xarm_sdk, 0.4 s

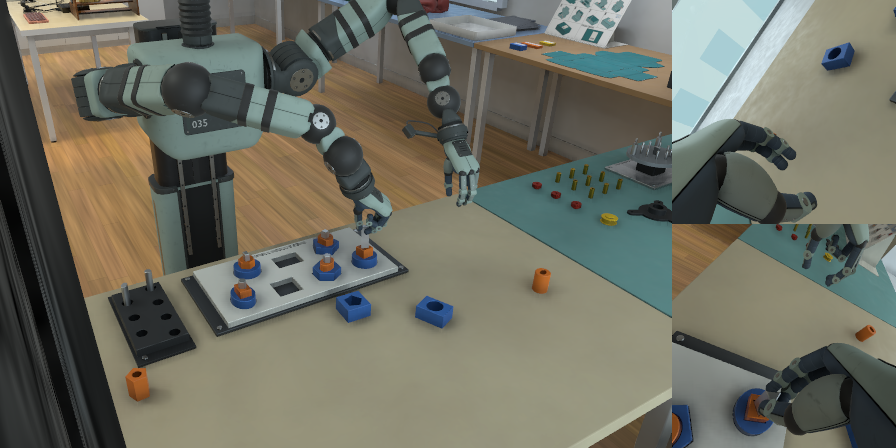R 456 181 102, -32 -11 -94, 30 93 -21, 3, tips 15 31 105, 20 49 106, 5 44 104, -9 32 51. L 472 400 126, 0 -1 -100, -100 9 0, 34, tips 13 -16 105, 20 -63 106, 5 -63 106, -8 -34 55. Base. Camera 1344 -406 698, -75 44 -49, 50 87 1
right.set_servo_cartesian([455.8, 181.5, 101.9, -167.7, -15.2, 158.9])
right.set_gripper_position(35)
right.move_thumb(15.1, 30.8, 104.6)
right.move_index(19.8, 49.1, 105.6)
right.move_middle(5.1, 44.4, 104.3)
right.move_ring(-8.5, 32.4, 51.2)
left.set_servo_cartesian([471.6, 399.8, 126.3, -180.0, -0.3, -95.4])
left.set_gripper_position(360)
left.move_thumb(12.7, -16.1, 104.6)
left.move_index(19.9, -63.0, 105.6)
left.move_middle(5.4, -62.7, 105.5)
left.move_ring(-8.1, -34.3, 55.1)
base.move(0.0, 0.0, 0.0)

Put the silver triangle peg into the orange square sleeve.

right.set_servo_cartesian([460.7, 180.3, 94.5, -166.0, -18.5, 152.3])
right.set_gripper_position(0)
right.move_thumb(11.9, 36.0, 102.8)
right.move_index(19.0, 45.2, 104.4)
right.move_middle(5.4, 45.2, 104.8)
right.move_ring(-8.6, 32.4, 51.3)
left.set_servo_cartesian([471.5, 399.7, 126.3, -180.0, -0.3, -95.4])
left.set_gripper_position(367)
left.move_thumb(12.8, -15.9, 104.6)
left.move_index(19.9, -63.1, 105.6)
left.move_middle(5.4, -62.6, 105.5)
left.move_ring(-8.1, -34.3, 55.2)
